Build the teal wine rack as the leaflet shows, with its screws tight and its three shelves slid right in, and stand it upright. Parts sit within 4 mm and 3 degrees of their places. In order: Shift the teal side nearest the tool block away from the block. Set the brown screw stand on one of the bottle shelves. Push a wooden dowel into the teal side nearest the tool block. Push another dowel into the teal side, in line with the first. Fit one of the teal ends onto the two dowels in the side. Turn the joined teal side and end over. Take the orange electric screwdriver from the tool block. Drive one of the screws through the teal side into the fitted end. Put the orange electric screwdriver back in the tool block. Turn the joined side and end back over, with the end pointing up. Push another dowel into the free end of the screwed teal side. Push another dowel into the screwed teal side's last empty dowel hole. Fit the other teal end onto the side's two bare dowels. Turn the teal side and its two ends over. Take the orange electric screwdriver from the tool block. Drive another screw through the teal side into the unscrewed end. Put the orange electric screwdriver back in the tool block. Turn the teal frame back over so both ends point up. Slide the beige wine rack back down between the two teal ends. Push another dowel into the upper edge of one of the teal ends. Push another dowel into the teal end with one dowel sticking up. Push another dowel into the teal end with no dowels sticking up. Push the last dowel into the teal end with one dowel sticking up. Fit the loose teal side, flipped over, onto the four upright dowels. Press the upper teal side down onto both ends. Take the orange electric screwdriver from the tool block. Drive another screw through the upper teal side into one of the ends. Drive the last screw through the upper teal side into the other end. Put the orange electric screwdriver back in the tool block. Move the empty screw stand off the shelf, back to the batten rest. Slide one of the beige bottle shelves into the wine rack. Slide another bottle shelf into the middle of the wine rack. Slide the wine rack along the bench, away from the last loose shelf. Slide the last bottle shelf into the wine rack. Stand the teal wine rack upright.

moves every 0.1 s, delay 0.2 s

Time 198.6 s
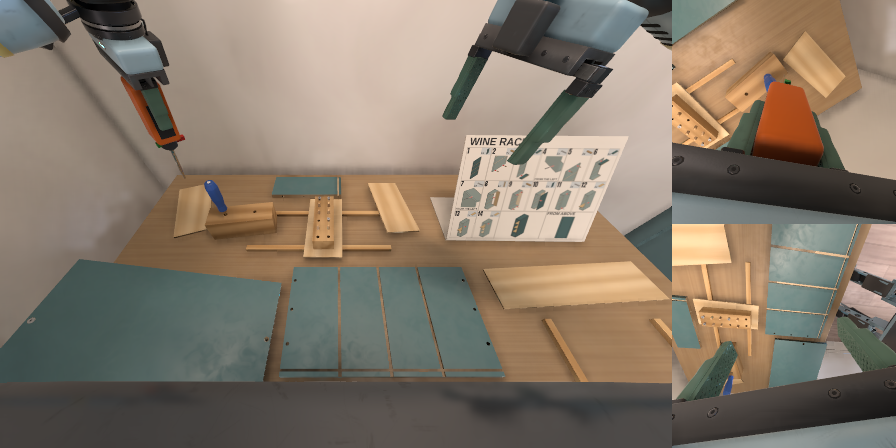C550 R549538316483598494535500406108e611526283 L421549350479597511429477567042e392516281 E500550

L514500508501485495500
L519501512501479493500
L522501514501475492500
L522501515501474492500
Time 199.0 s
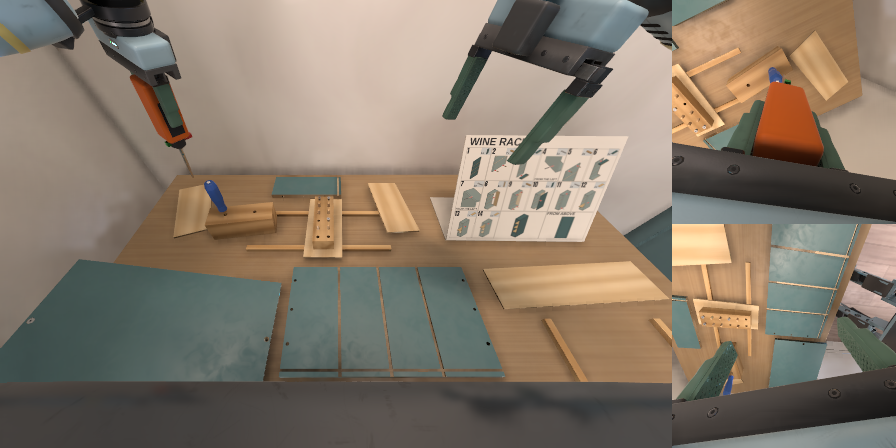C550 R549538316484598494535500406108e611526283 L426549353484598507415482550042e398516285 E500550

L522500515500474492500
L522501514499474492500
L520506513499476494500e524501509
L517513512499479495500
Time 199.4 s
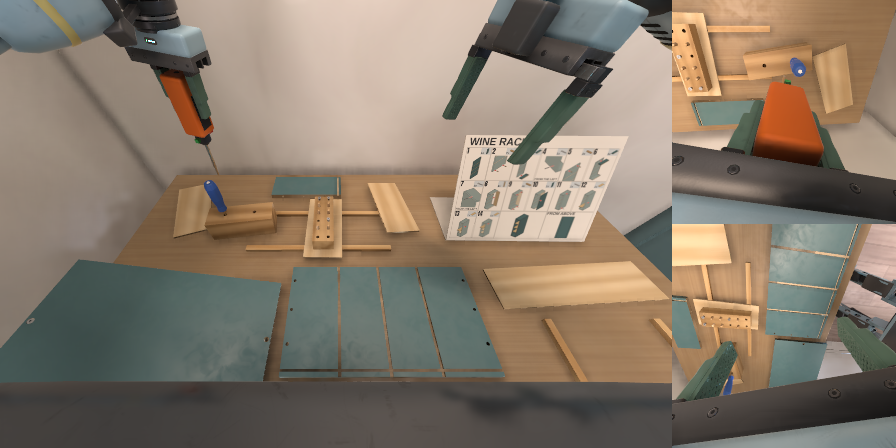C550 R549538316484598494535500406108e611526283 L435550360494600502401494513042e409517290 E500550

L511526508499486496500
L506539504499493498500
L501547502
L500546500e488521501
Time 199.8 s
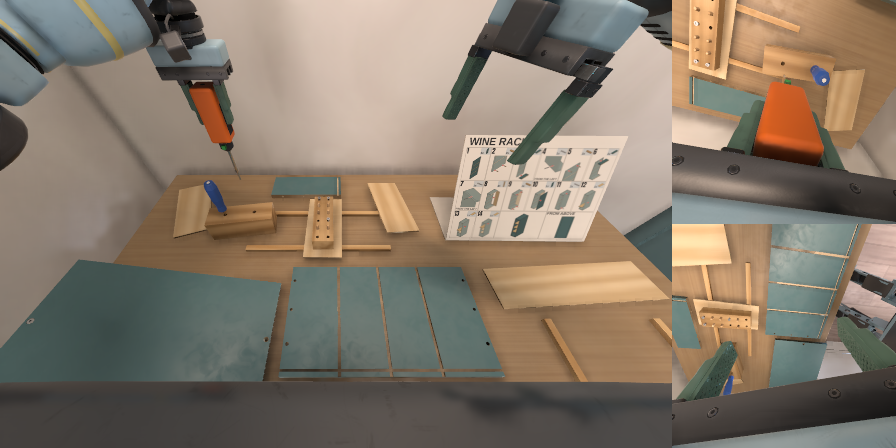C550 R549538317483598494535500406108e611526283 L441561363499600500400499491042e413523293 E500550

L500535499e490515499
L500521499e495509500
L500509500
hold
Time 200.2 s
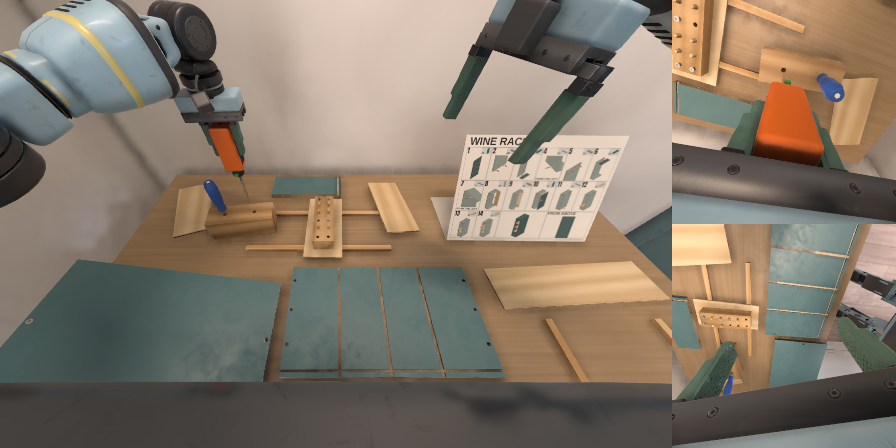C550 R549538316483598494535500406108e611526283 L441577363499600500400499491042e409530293 E500550

hold
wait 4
L500498499
hold
hold
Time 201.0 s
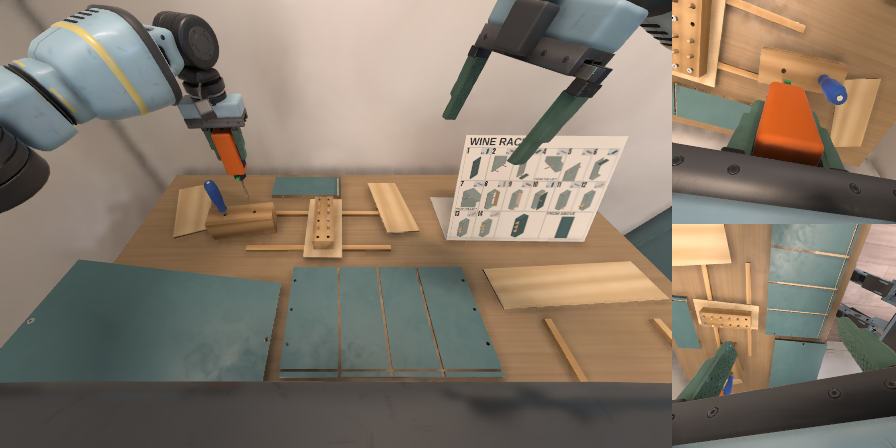C550 R549538317483598494535500406108e611526283 L441578363499600500400499491042e409530294 E500550

hold
L500502500
L500507500
L500513500
L500517500
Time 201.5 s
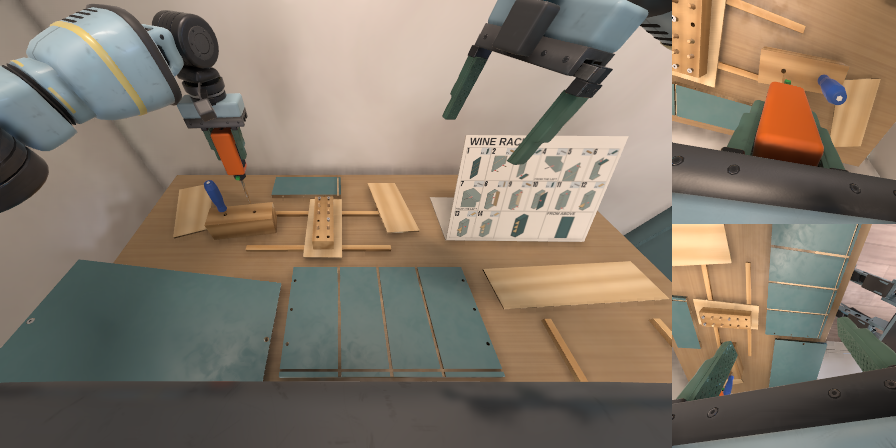C550 R549538317483598494535500406108e611526283 L441578363499600500400499491042e408531294 E500550

L501517500
L501515500
L500512500
L500510500
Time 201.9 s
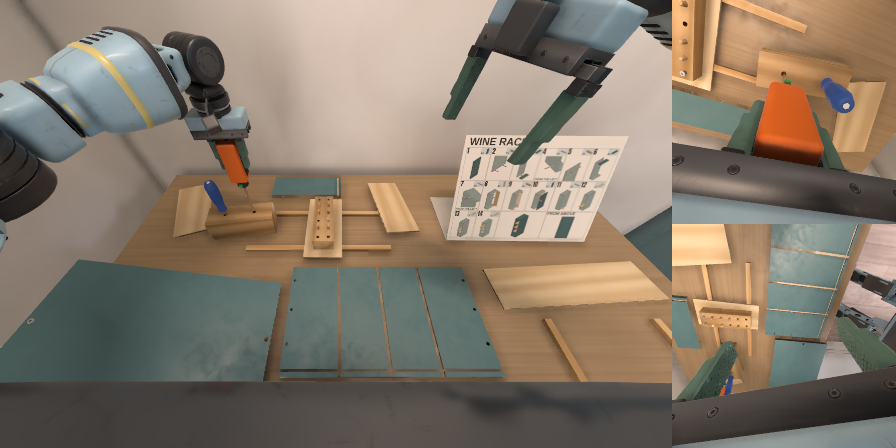C550 R549538316483598494535500406108e611526283 L441586363499600500400499491042e408535294 E500550

L500507499
L500504499
L500501500
hold
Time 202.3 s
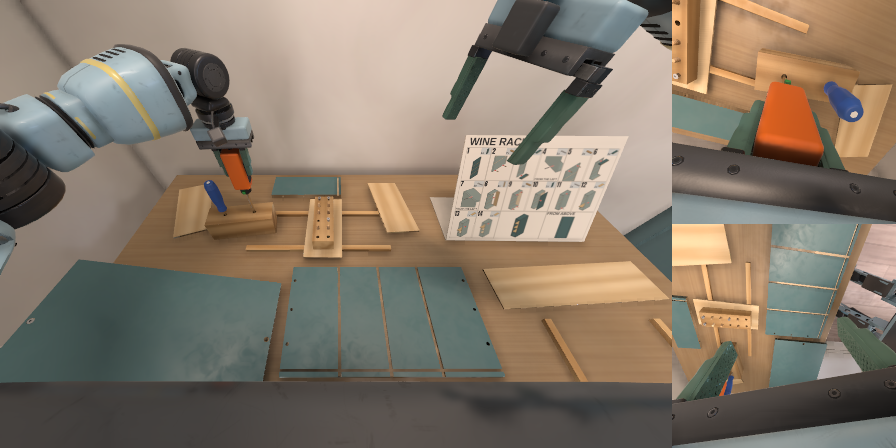C550 R549538316483598494535500406108e611526283 L441590363499600500400499491042e407537294 E500550

hold
hold
L500501500
L500504500
L500509499
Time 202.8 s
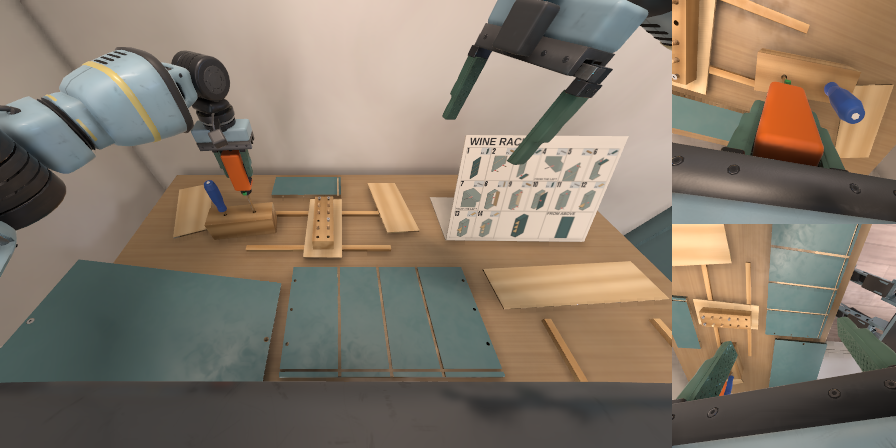C550 R549538317483598494535500406108e611526283 L441591363499600500400499491042e407537294 E500550

L500513499
L500516500e499505499
L500516500e500505500
L500515500e500506500
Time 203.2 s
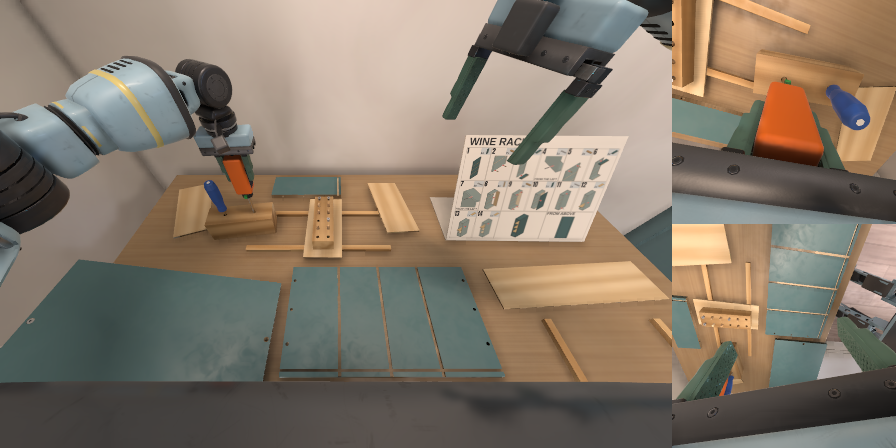C550 R549538317483598494535500406108e611526283 L441595363499600500400499491042e407539294 E500550

L500515500
L500511500
L500506500
L500502500
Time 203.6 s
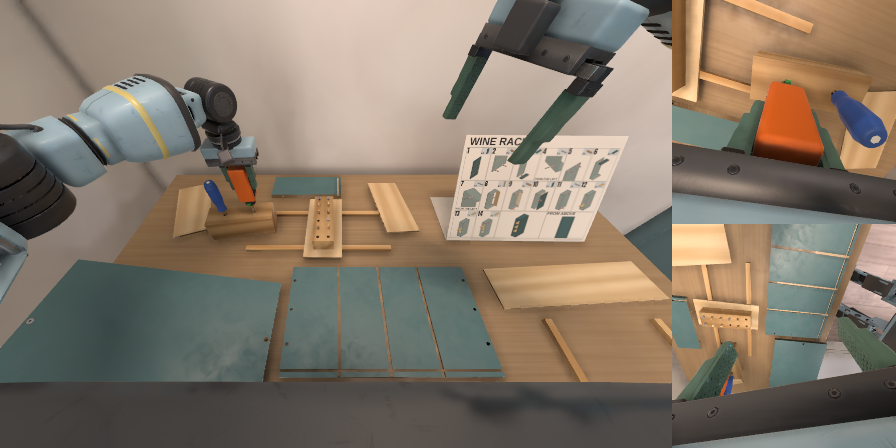C550 R549538316483598494535500406108e611526283 L441602363499600500400499491042e407542294 E500550

hold
hold
hold
L500501500500500500522
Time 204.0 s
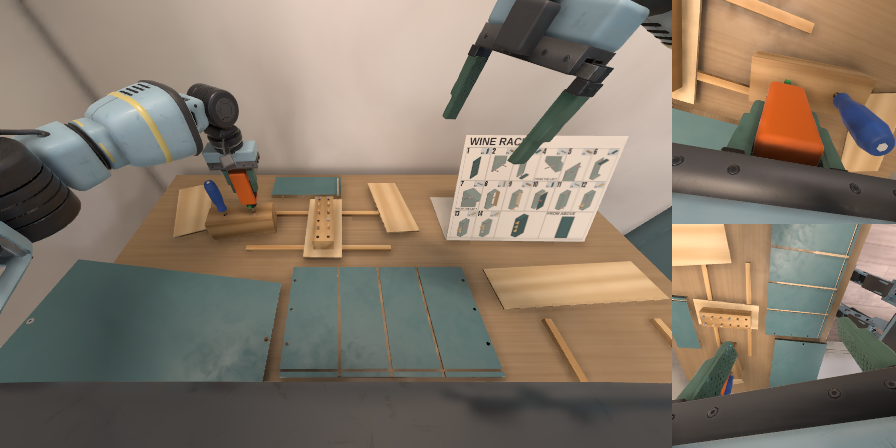C550 R549538316483598494535500406108e611526283 L441603363499600500400499491042e407542294 E500550

hold
hold
hold
hold
L500499500
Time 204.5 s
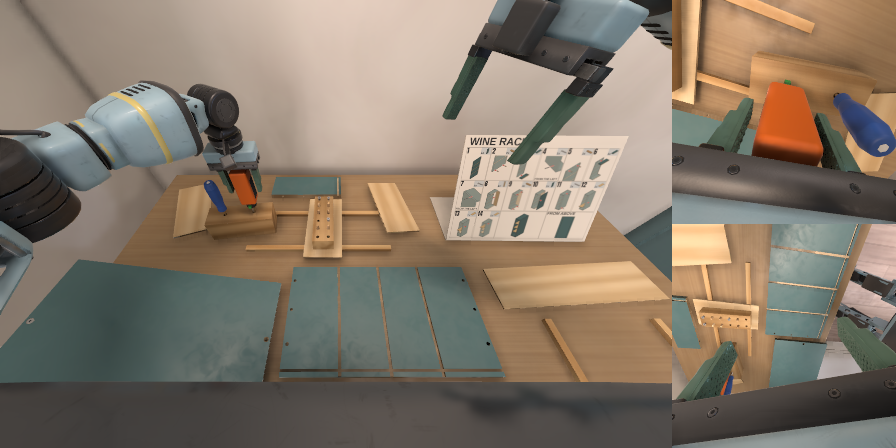C550 R549538316483598494535500406108e611526283 L441603363499600500400499491064e407542294 E500550

L500495500
L500489500
L500478500
L500465500
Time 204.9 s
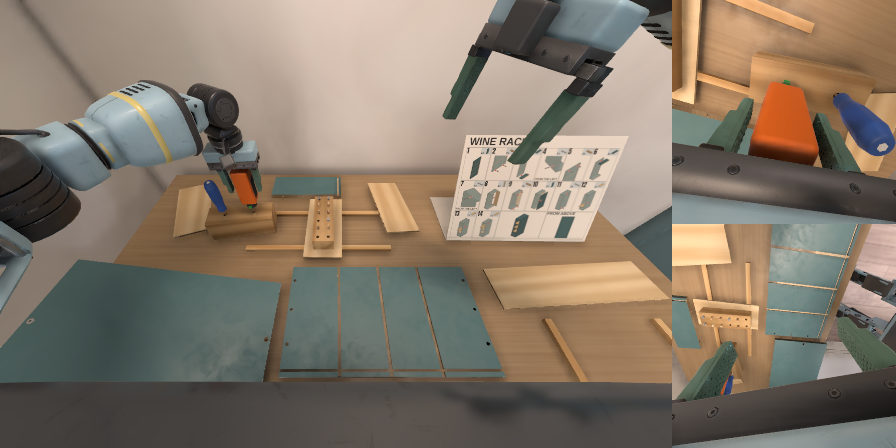C550 R549538316483598494535500406108e611526283 L441602363499600500400499491064e407542294 E500550

L501456499
L501453499e503475498
L501460500
L500472500500500500500
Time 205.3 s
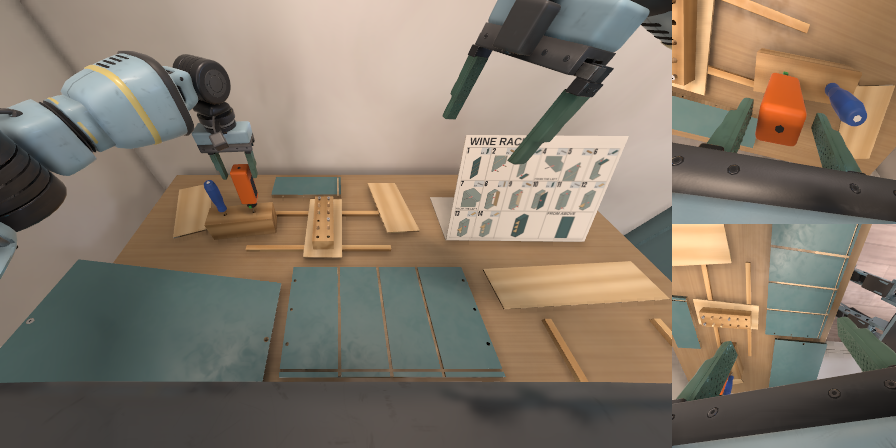C550 R549538316483598494535500406108e611526283 L441587363499600500400499491064e407533294 E500550

L500486500
hold
hold
hold
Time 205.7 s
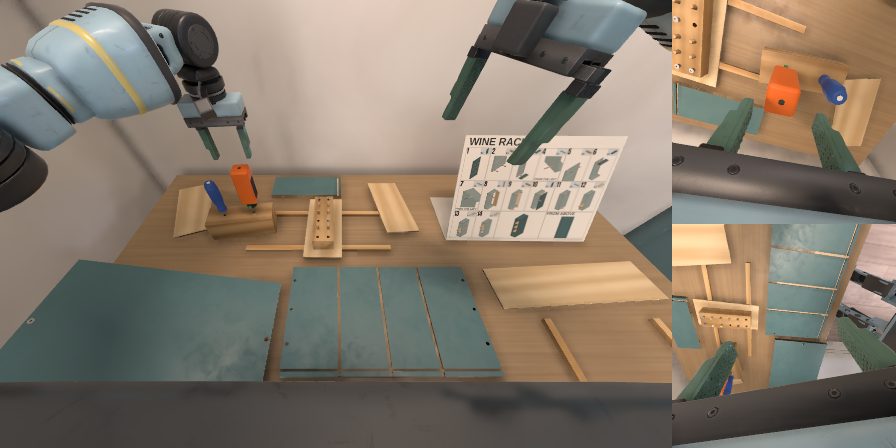C550 R549538317483598494535500406108e611526283 L441576363499600500400499491064e409530294 E500550

hold
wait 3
L498497495
L495492489
L492484481
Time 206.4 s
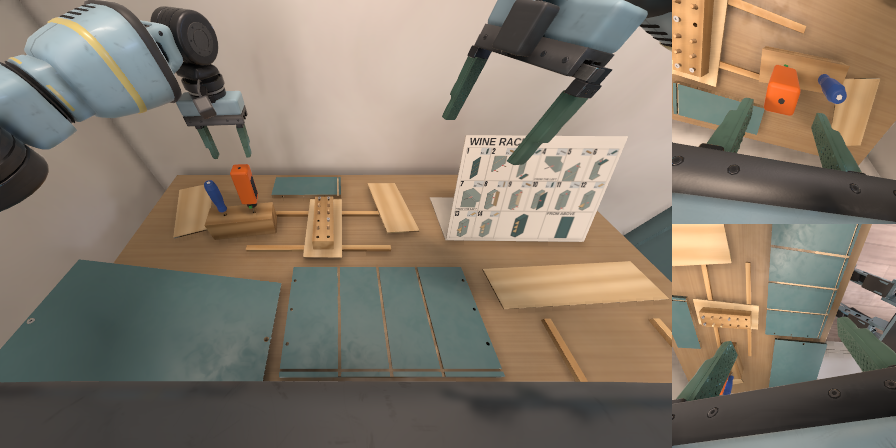C550 R549538317483598494535500406108e611526283 L441576362499600500400499491064e408530293 E500550

L490479475
L491482478
L494489485
L498495493
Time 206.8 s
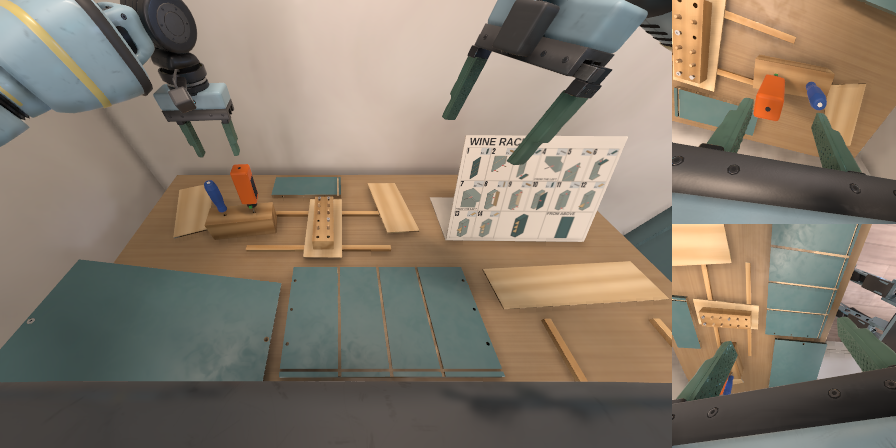C550 R549538317483598494535500406108e611526283 L437569354499600501400499491064e398527288 E500550

L500498498
hold
hold
B499500501
B494501508
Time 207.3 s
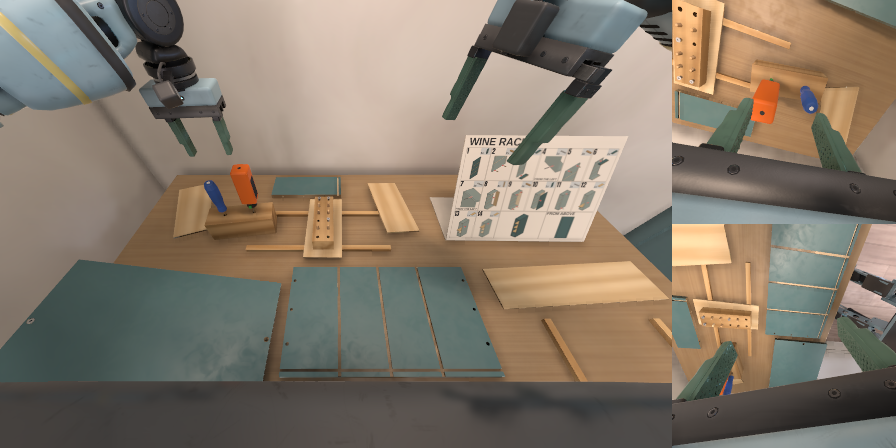C550 R549538317483598494535500406108e611526283 L436567352499600500400499491064e397526287 E500550

B486501520
B476501535
B466502548
B459502559
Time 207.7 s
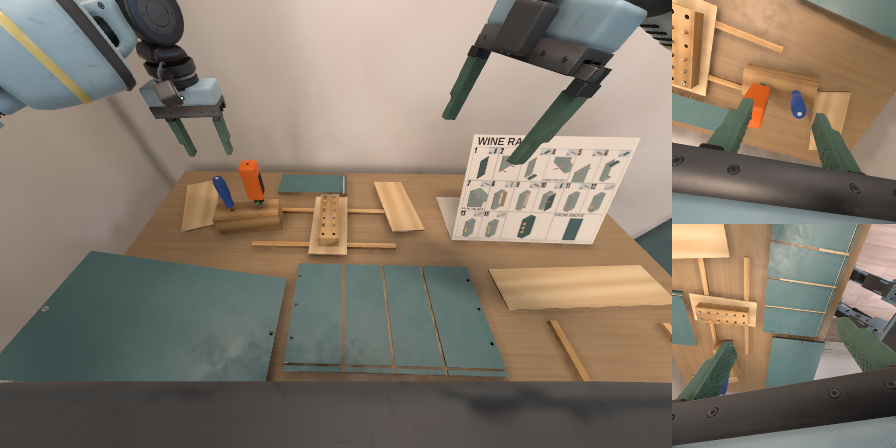C550 R548538316483598494535500406108e611526282 L436568352499600500400499491064e397526286 E500550

B453502567
B450501572
B449501574
B450501572
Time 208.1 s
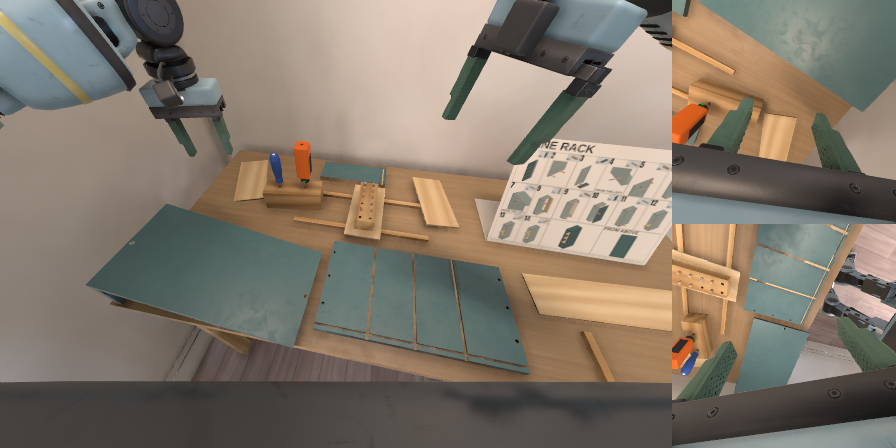C550 R549538317484598494535500406108e611526283 L436568352499600500400499491064e397526287 E500550

B453501568
B458501561
B465501551
B474502538
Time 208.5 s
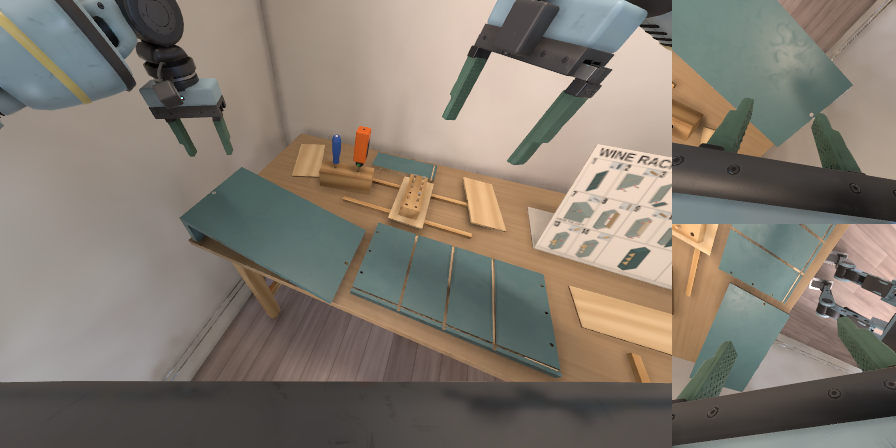C550 R549538317484598494535500406108e611526284 L437567352499600500400499491064e397526288 E500550

B483501524
B493501510
hold
hold
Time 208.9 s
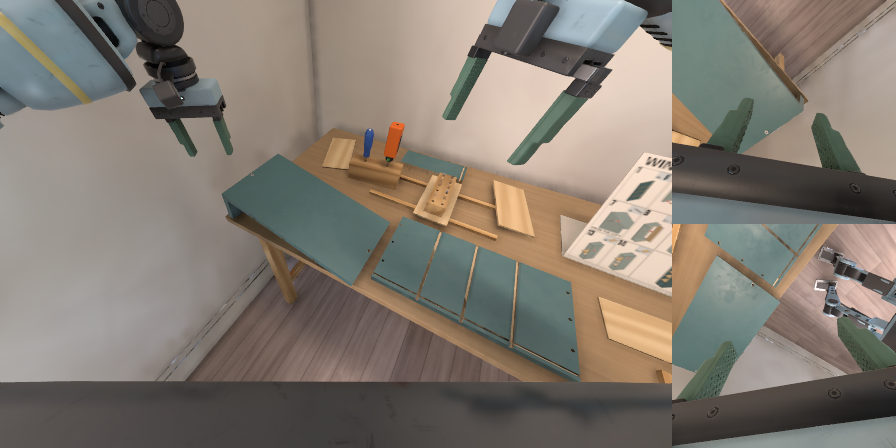C550 R549538317484598494535500406108e611526284 L437567352499600500400499491064e397526288 E500550

hold
hold
hold
hold
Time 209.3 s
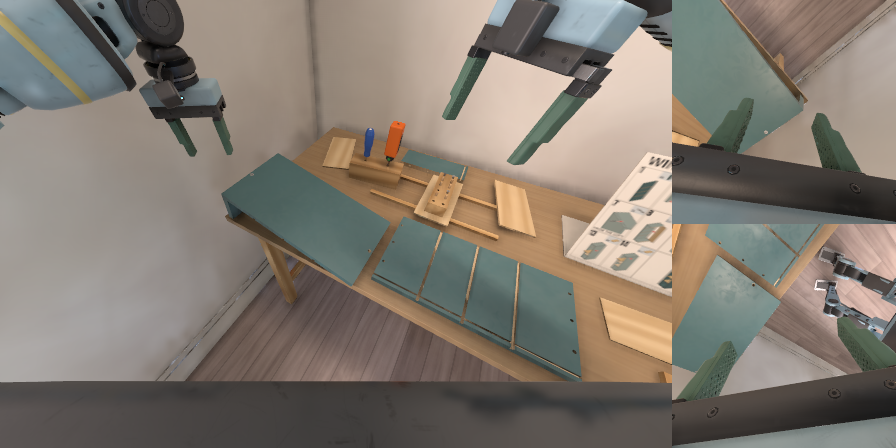C550 R549538317483598494535500406108e611526283 L436567352499600500400499491064e397526287 E500550

hold
L498501501503502498486
L496501502506504497481
L492503504512507494500
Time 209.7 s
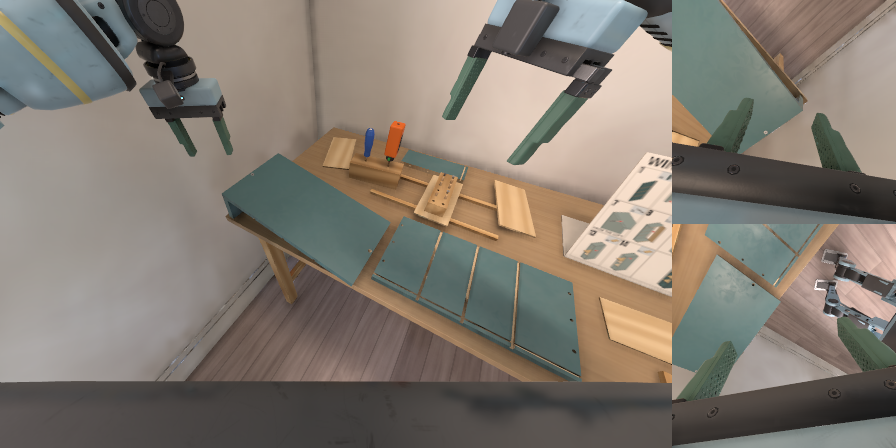C550 R549538317483598494535500406108e611526283 L436567352499600501400499491063e397526287 E500550

L490506507517510492500
L488509508520512491500
L488512508522513491500
L488515508523512491500
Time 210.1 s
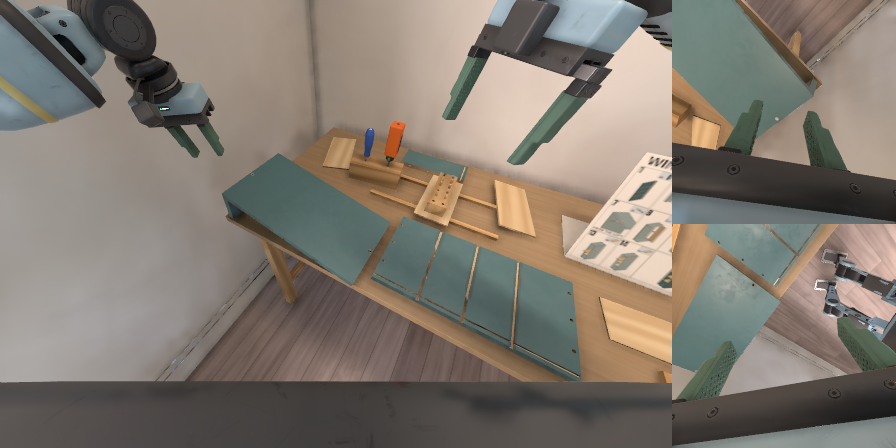C550 R549538317483598494535500406108e611526283 L432570355512597523401511507045e384532279 E500550

L487518507523512492500
L487522507523511493500
L487525507524511494500e477520468
L487529507525510495500
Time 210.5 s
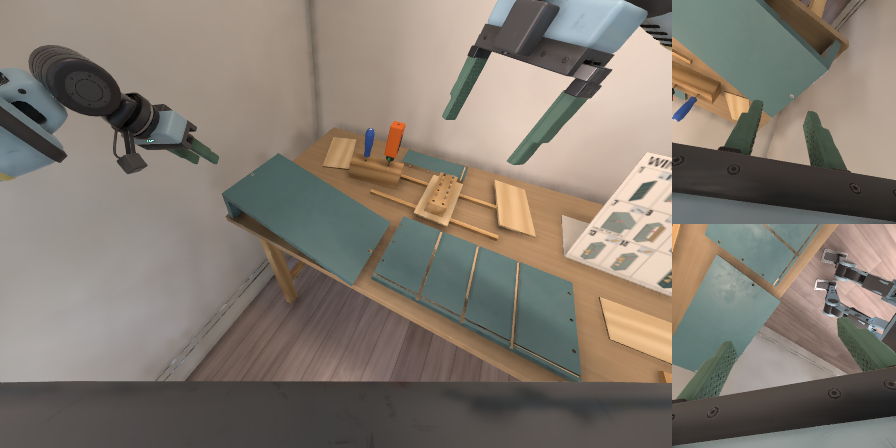C550 R549538317483598494535500406108e611526283 L427578358529581550406516529045e370542265 E500550

L487533506525509496500
L487537506525508496500
L488538505524507497500
L490530504518505498500
